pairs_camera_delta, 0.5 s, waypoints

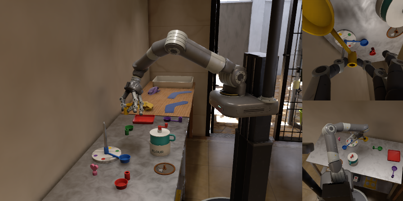R -150 48 1576, -30 94 -14, 79 16 -59, 20, tips 0 -24 175, 30 95 176, 0 19 178, -30 94 176. Base. Camera 802, -2 -95 -30

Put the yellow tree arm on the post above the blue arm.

position x=-111 y=+8 z=-57 rotation rx=-0.1 ry=-0.7 rz=+0.5 grip=-15 thumb thumb_x=+0 thumb_y=+16 thumb_z=-6 index index_x=+0 index_y=+0 index_z=+0 middle middle_x=+0 middle_y=-24 middle_z=-10 ring ring_x=+0 ring_y=+0 ring_z=+0 | base forward=+0 left=+0 turn_left=+0.0
